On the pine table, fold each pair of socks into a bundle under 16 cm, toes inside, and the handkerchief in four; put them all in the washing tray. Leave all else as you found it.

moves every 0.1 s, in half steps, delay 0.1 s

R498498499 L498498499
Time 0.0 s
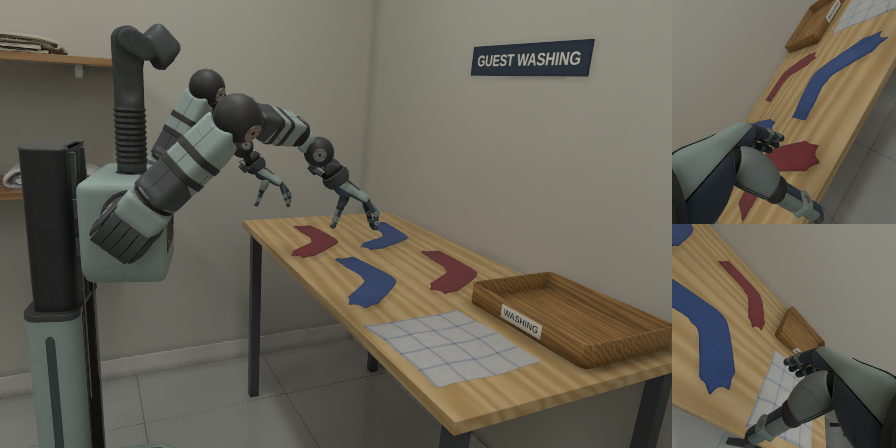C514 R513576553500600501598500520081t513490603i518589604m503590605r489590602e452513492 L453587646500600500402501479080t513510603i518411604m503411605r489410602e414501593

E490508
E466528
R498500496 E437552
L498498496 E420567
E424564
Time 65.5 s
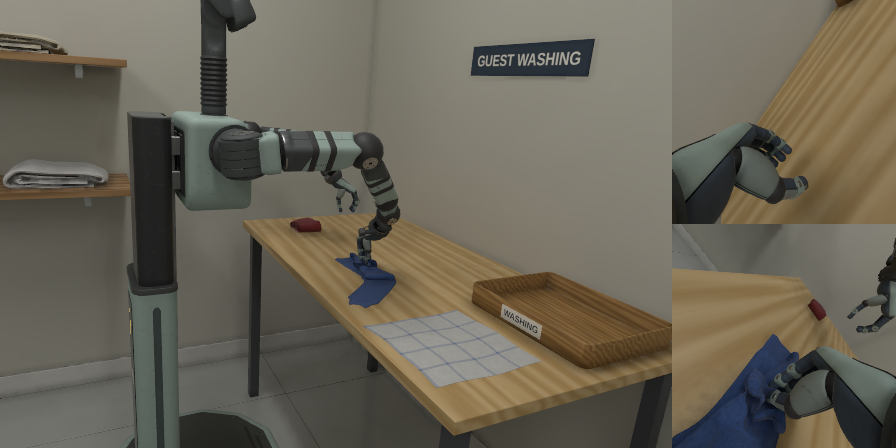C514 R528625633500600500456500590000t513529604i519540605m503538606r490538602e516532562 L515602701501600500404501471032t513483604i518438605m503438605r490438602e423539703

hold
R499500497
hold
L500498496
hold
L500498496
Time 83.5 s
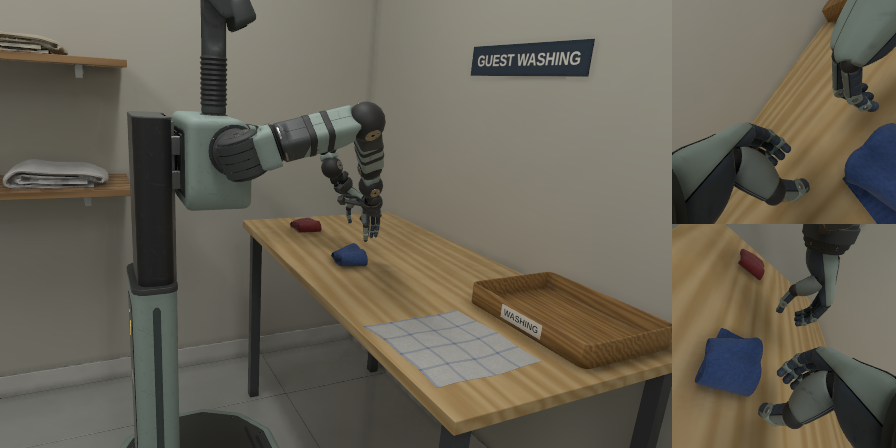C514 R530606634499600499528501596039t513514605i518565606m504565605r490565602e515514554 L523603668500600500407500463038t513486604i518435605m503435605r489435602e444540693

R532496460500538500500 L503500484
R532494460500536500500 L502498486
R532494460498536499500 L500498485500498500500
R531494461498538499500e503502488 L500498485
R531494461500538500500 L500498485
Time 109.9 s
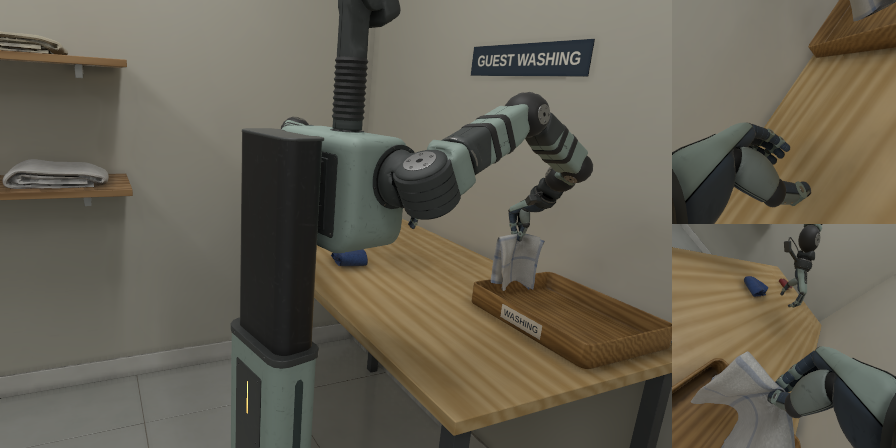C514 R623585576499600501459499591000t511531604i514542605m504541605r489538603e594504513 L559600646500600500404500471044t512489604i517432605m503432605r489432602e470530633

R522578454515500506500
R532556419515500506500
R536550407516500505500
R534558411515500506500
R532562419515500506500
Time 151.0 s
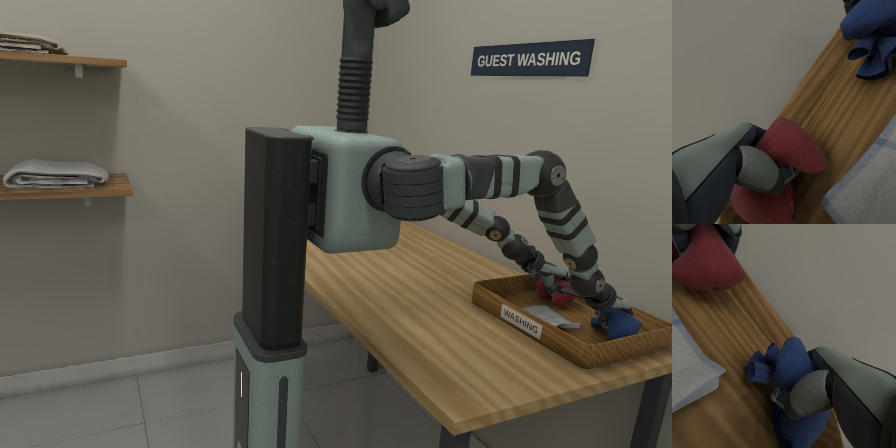C514 R671626532525596512586472543005t514534602i519552605m503552605r489551602e598531497 L659627578530595505406531484005t515467602i519447606m502451605r489454603e557557577

L493496501
hold
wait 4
R497496501
hold
hold
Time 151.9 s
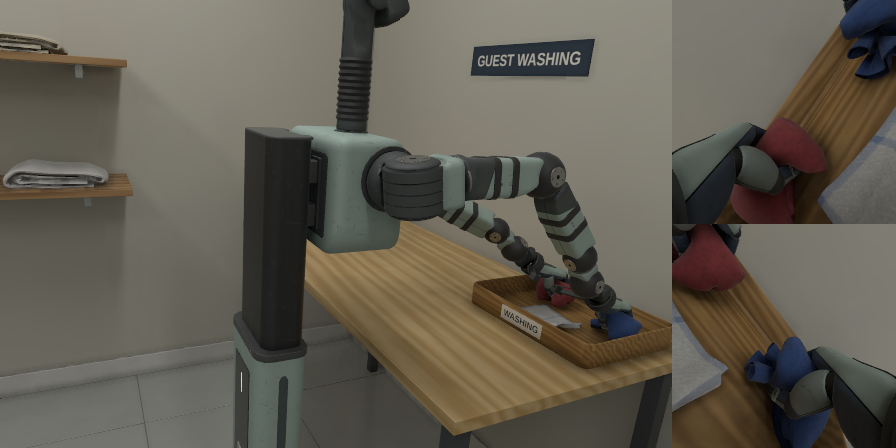C514 R671626532525596512586472543005t514534602i519552605m503552605r489551602e598531497 L659627578531595505406531484005t515467602i519447606m502451605r489454603e557558576

R498494499 L494492499
R496490498t502522489i498486494m501494497r500501500 L494490499t501476488i498519493m501506497r500496500
R496488498t499495502i499506501m500510501r500515502 L493488501t498503501i499497500m501488501r499482501
R496490500t499471503i499523501m500519501r500521501 L493488501t497527503i499479500m501476501r500472500
R497488501t499465502i500526500m500523500r501523499 L494486499t498533501i498475499m501474499r501478499
R497484501t499467499i500522499m500519499r501516498 L494482499t499532498i498477497
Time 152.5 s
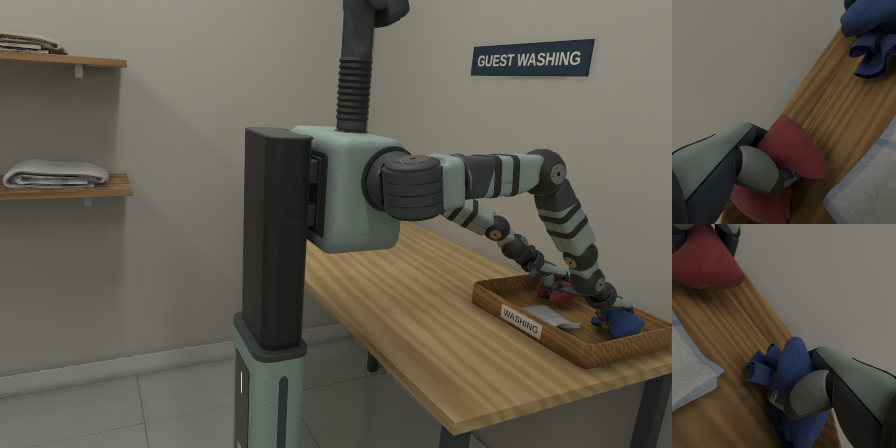C514 R671625532525596512586472543023t513526604i518561606m503562606r489564604e598530497 L659625578531595505406531484023t514475605i519439607m503439607r489437605e557557578

R497466501t500486499i500508499m500510499r500508499 L494464499t500514498i499491498r500492498
R496446498t500498500m500503500 L493444501t500503500i500499500r500495499
R492424494t500503501m500499500r500499500 L487420501t500497501e496442547
R483412484t500509501i500497501m500497500r500495500 L473408501e488434560
R468418464t500514501i500494501m500496500 L448416503
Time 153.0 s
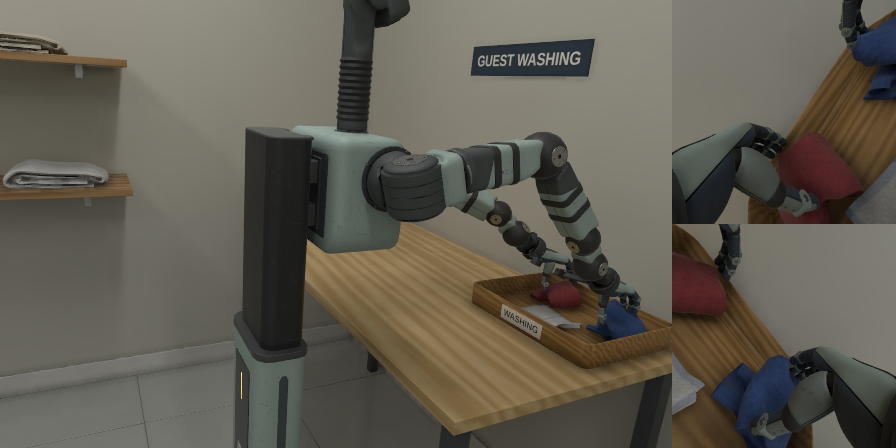C514 R671614531525596512586472543068t513499605i518579605m503579606r489579602e596519497 L659614578531595505406531484068t513502604i517420605m503421605r490422602e557546586

R453434444t501516500i499492501m500495500 L423432505
R442452430501500503500t500494499i500502499m500502500r500504500 L408450505
R440462424 L402462504
R440466424 L402468504e447472564
R443468428r500501500 L406470504
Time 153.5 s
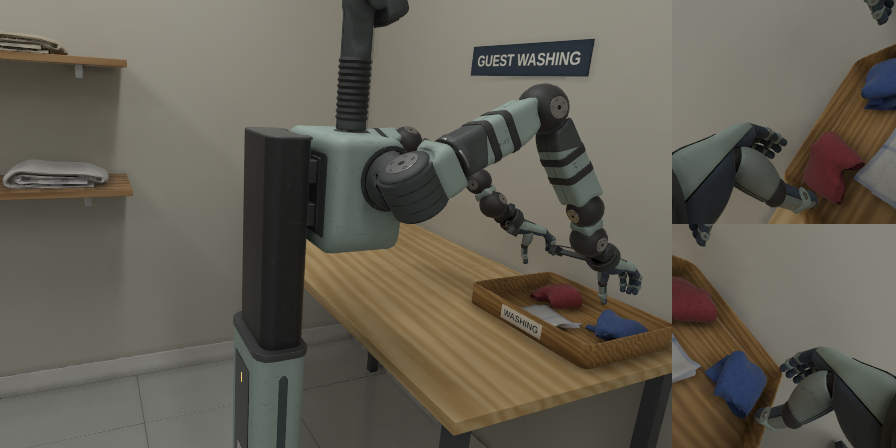C514 R659598516525596512586472543060t513504605i518577606m503577606r490578602e591498489 L639597580531595505407532484066t513500605i517421605m503421605r490421602e546529607

R451474443 L423476505
R465482460 L445484501
R484490477 L471494500
L491498500
hold
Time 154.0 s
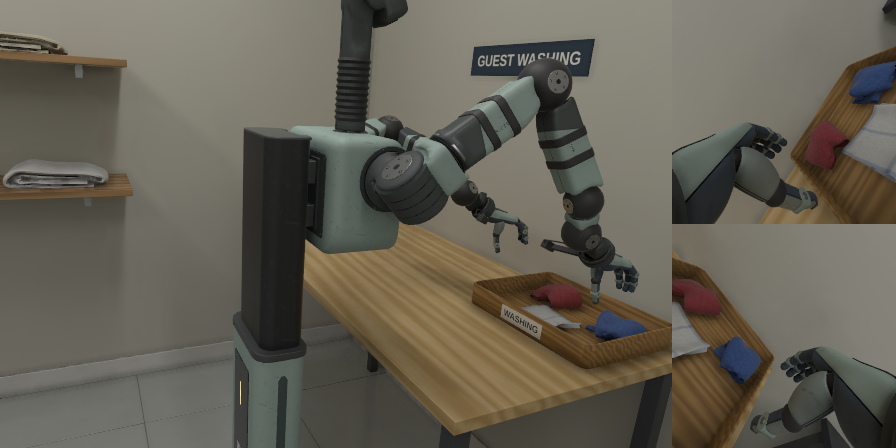C514 R648592503525596512586472543066t513500604i518579605m503578605r490579602e587490481 L622592580531595505407532484066t513500605i517421605m503421605r490421602e536524617

hold
hold
hold
hold
L499498497
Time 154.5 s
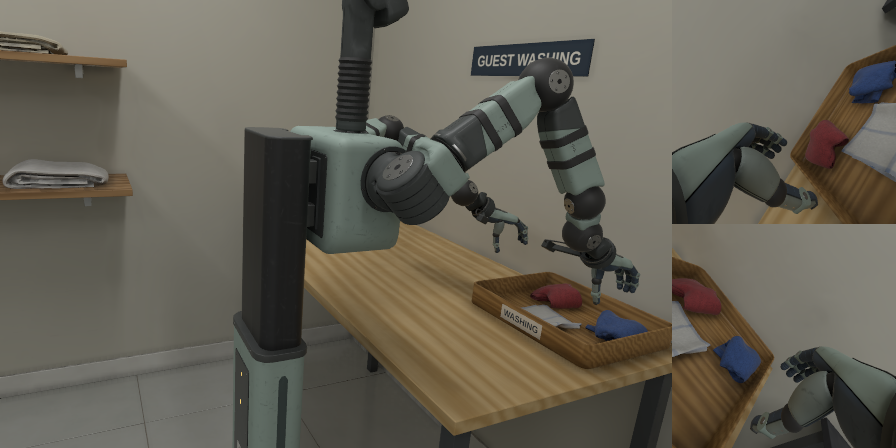C514 R649592503525596512586473543066t513500604i518579605m503578605r490579602e587490481 L622592581531595505406531484066t513500605i517421605m503421605r490421602e536524617

hold
L498498499
hold
hold
hold
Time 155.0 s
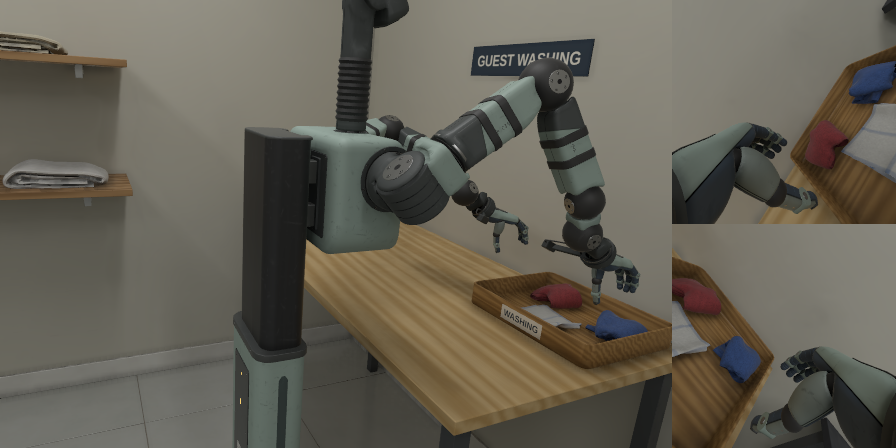C514 R649592503525596512586473543066t513500604i518579605m503578605r490579602e587490481 L622592580531595505406531484066t513500605i517421605m503421605r490421602e536524617

hold
hold
hold
hold
hold
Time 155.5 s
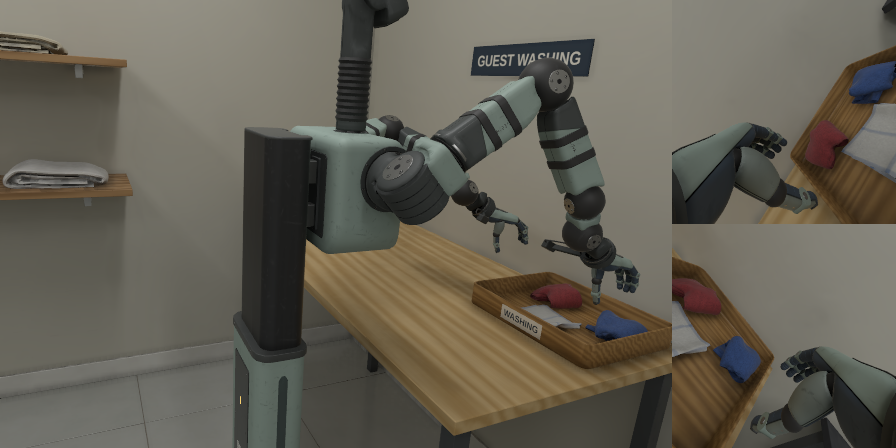C514 R649592503525596512586473543066t513500604i518579605m503578605r490579602e587490481 L622592580531595505406531484066t513500605i517421605m503421605r490421602e536524617

done
